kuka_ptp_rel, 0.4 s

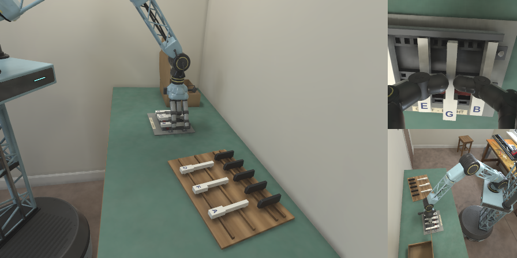R joints -36 51 1 93 3 35 95, 638 442 55, -1 4 -100, 49 -87 -4, 5, tips 0 -17 158, 30 105 172, 0 11 161, -30 95 176. Torso joints 579. Base. Camera 879 -593 555, -12 87 -47, 98 18 10

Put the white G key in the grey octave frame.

PTP_REL {A1 -0.04, A2 0.66, A3 -0.03, A4 -0.40, A5 0.04, A6 -0.25, A7 -0.03}
GRIP(0.0)
